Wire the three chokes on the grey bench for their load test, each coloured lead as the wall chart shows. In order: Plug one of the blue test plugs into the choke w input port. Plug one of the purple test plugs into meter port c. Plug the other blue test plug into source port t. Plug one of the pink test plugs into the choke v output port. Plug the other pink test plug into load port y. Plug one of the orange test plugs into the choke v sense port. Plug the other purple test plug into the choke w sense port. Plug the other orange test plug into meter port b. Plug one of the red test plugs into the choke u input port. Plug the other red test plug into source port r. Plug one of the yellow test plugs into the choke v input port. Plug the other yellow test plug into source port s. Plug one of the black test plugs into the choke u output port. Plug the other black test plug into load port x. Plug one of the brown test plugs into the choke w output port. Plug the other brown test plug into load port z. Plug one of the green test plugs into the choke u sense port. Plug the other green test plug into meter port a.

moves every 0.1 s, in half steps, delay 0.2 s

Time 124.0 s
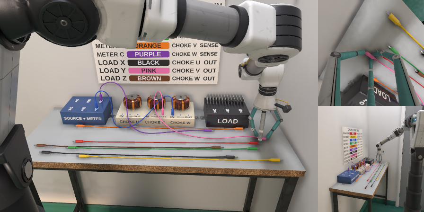C529 R595648446506600500401506492020t500473697i510506700m492504700e553527374

Rt500497503i496498498m500502499
Rt500499502m499503500
Rt500501499i496499499m499503500
Rt500503497i497500500m499502501
Rt500500497i499501501m500501501
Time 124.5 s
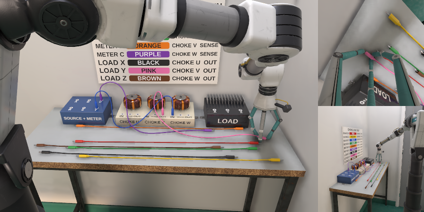C529 R595648446506600500401506492022t500469702i508505699m490506699e553527374

Rt500500496i502501501m502498501
Rt500500497i504501501m503496500
Rt500501500i503500500m503495499
Rt500501502i501500499m503495498
Rm501498499
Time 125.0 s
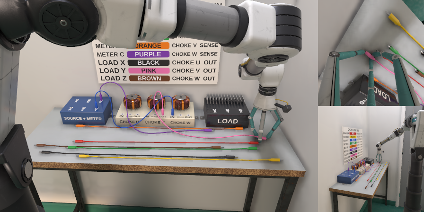C529 R595648446506600500400506492021t500471697i510506700m491505700e553527374

Rt500500501i499499500m499501500
Rm499503500
hold
Ri499500500m499502500
hold
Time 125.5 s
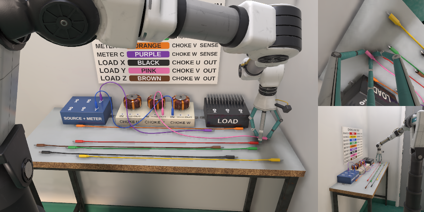C529 R595648446506600500400506492021t500471699i510505700m491504699e553527374

hold
R495496497502500489500i499500499
R492494498502500480500
R489494496502500473500
R489494496503500472500i500500501
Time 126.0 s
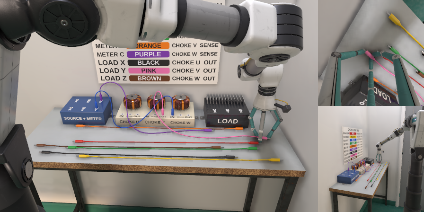C529 R595648446511599501401511492021t500471699i509506699m490506699e554526373

R489496496503500472500
R488496497504500470500
R489496496502500469500
R488496497504500470500
R488498497503500472500
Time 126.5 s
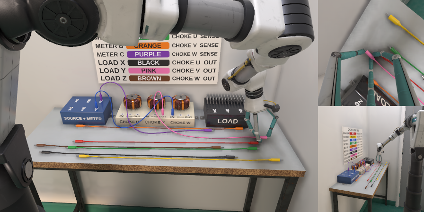C529 R595647446533594502406533492022t500471699i509506700m490506699e555523370

R489500496503500472500
R489498498503500472500
R490498497502500469500
R490498497502500469500
R490500497502500469500e487534513
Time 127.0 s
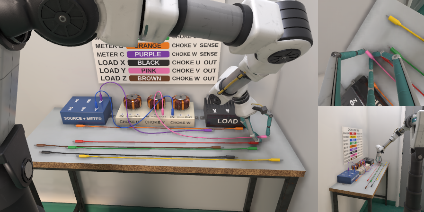C529 R595647446553585504415553493022t500471699i509506700m490506699e554527371

R492500498504500470500e486536515
R489500498504500470500e484542511
R490500497503500472500i500500499
R490500497503500472500
hold
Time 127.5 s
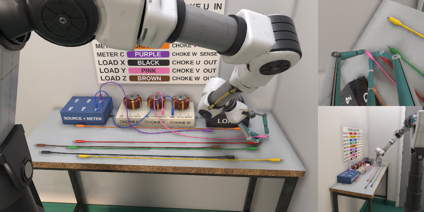C529 R594647446569572505428569494021t500471699i509505700m490506699e552533372

R497498498502500489500i501501499
Ri502502500
Ri501502501
Ri501503502
Ri500503503
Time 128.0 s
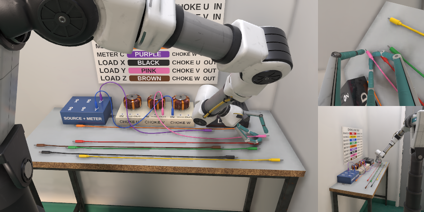C529 R594646446576565506436576495022t500471699i510505698m490506699e550539373

hold
Rt500511501i502502501m502499500
Ri497499499
Rt500512500i495498498
Rt500507499i494498498m502499500
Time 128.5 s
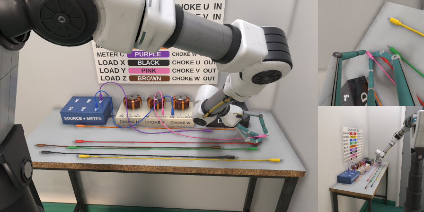C529 R594646446576565506436576495017t500477700i509505700m491505699e550539373

Ri494498498m504498500
Rt500506500m506497500
Rt500507500i497497498m508496499
Rt500508499m509495497
Ri498497498m510494495
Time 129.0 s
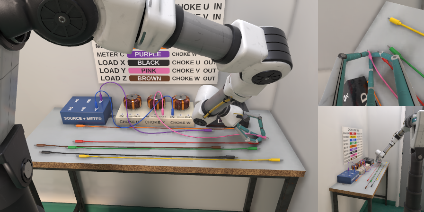C529 R594646446576565506436576495009t500486700i506504699m491505701e550539373

Rt500507497i498498499m507494495
Rt500506495m505494495
hold
hold
hold
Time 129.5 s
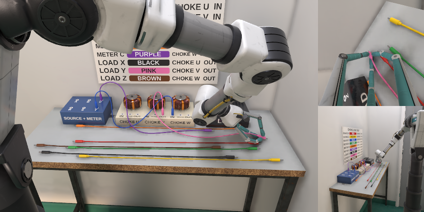C529 R594646446576565506436576495007t500488699i509504699m494506699e550539373

R497482498t500496502i499501500m497500501
R497468498t500500501i494497498m503496499
R496454500501504503500t500506498i488494495m509493496
R496446502500510507500t500512496i486492494m515492494
R495442509500520512500i488493495
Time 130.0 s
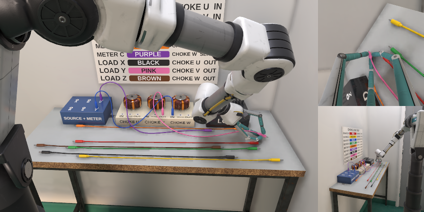C529 R594643446576565505435576496007t500486699i507503699m493504698e551536373

R491442511499528518500i489492495
R488444516501534522500m512492495
R488446516502536524500m512491495
R489446514502538524500
R489446514505538524500
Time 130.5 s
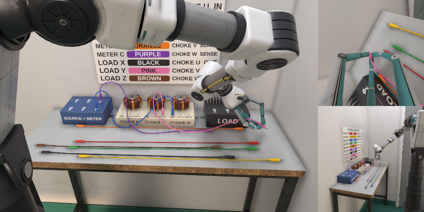C529 R592632448568573493428568508006t500487698i507503699m494505698e552531374

R486448515505538524500
R485450517507538523500
R482454519509538524500
R478458522510538522500
R475462522511538521500
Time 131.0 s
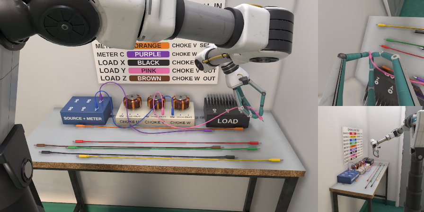C529 R589623451550584479422554532006t500487698i507503699m494505698e552529378

R473466526513538522500
R473466526514538520500
R473466526515538518500t500510496i490492495m511491494
R472466523516538516500
R472466523518538517500
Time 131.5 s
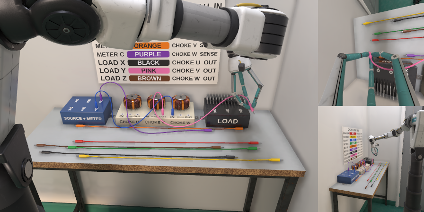C529 R582615457527593477429536561006t500487698i507503699m494505698e549529383

R472466523519538518500
R472466523520538517500
R471466522521538515500
R471468522521538512500
R472468520521538512500t500511496i489493496m510491495
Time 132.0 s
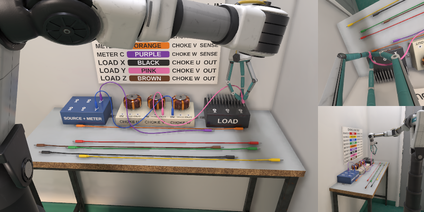C529 R575609464509599485447517583006t500487698i507502699m495504698e550527383

R472472520522538511500
R474480520524538510500
R480490518524538510500
R487508518524538507500
R493522519524538507500
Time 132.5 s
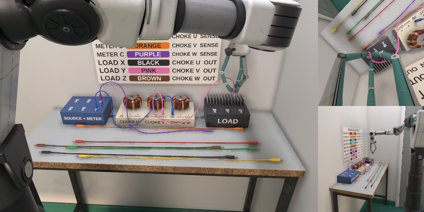C529 R569605470499600501473499596006t500487698i507502699m495504698e553522378

R496534519525536505500m509490495
R497538517524534503500t500509498i485493494m512492495
R499542513521530501500
R498544511516524500500
R499544506512516500500t500511497
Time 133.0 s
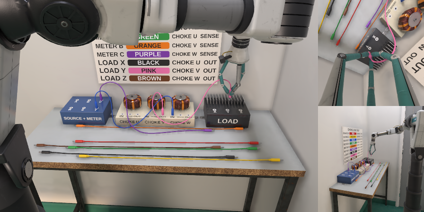C529 R568612476499598518500482598005t500487698i507502699m495504698e555518373

R496538502
R497524498
Ri485492493m513491494
R498500496
hold
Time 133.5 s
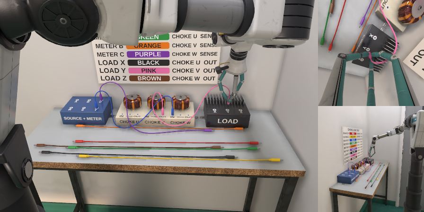C529 R568620477500597523507477597005t500487699i506503699m495504698e555520372

hold
R497508501495500501500t500507498i490495496m508494497e489528522
R498518503487500502500e480548537
R497520505489500503500
R498512503493500500500m509494496
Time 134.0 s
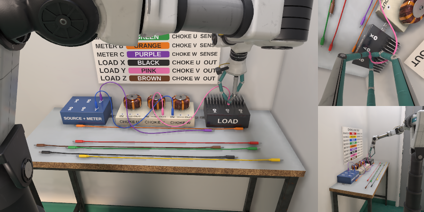C529 R568621477500598521507479597006t500487699i506503699m494504699e555521373

R498506499
R499504497
R499508497
R499508497
R498506496
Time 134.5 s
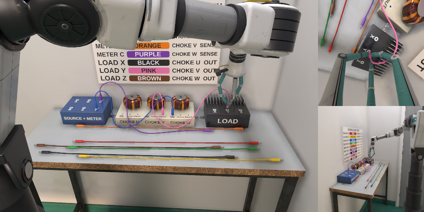C529 R568625478499599517507483598006t500487699i506503699m494504699e552527377

Rt500508498i489494496m510493496
Rt500509497i487493495m512492495
Rt500511496i486492494m513492494
Ri485492493m514491494
Rt500511496i484491493
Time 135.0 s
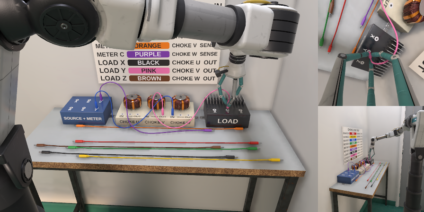C529 R568625478499598517507483598005t500487699i506503699m494505699e552527377

R496504495t500512496m515490493
R496508495
R496512495
R496514495
hold
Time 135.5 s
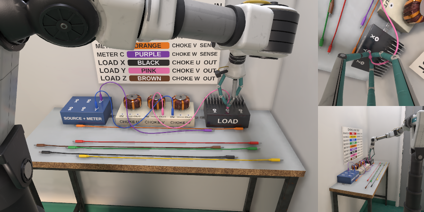C529 R568626478499598517507483598005t500488698i506504699m495506698e552528377

hold
hold
R498502496t500510497i486491494m512490494
R498498496t500505499i494496497m504494498
R497496498t500499501i504502500m495500500
